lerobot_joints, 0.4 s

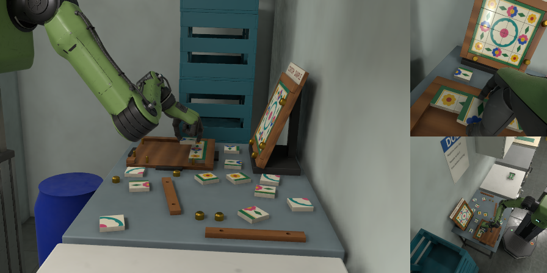R joints -10 42 120 -95 103, 406 -422 898, 28 -1 -96, 10 -99 4, 30, tips 15 16 124, 15 77 125, 7 44 63, -10 43 56. Torso joints 753. Base. Camera -856 -819 1283, 93 25 -27, 27 -96 3
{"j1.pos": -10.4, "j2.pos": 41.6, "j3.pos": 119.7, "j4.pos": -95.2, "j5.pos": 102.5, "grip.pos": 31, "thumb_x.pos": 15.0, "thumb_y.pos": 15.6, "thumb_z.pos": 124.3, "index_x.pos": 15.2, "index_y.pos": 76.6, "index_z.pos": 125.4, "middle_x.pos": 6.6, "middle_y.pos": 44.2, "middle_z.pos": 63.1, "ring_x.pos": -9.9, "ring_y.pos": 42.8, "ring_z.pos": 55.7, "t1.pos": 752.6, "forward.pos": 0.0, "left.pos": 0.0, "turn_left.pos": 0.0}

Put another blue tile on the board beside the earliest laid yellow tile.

{"j1.pos": -10.8, "j2.pos": 41.8, "j3.pos": 120.0, "j4.pos": -95.0, "j5.pos": 102.9, "grip.pos": 15, "thumb_x.pos": 16.9, "thumb_y.pos": 39.0, "thumb_z.pos": 119.4, "index_x.pos": 17.0, "index_y.pos": 53.8, "index_z.pos": 120.6, "middle_x.pos": 6.7, "middle_y.pos": 44.3, "middle_z.pos": 63.1, "ring_x.pos": -9.9, "ring_y.pos": 42.8, "ring_z.pos": 55.7, "t1.pos": 752.6, "forward.pos": 0.0, "left.pos": 0.0, "turn_left.pos": 7.0}
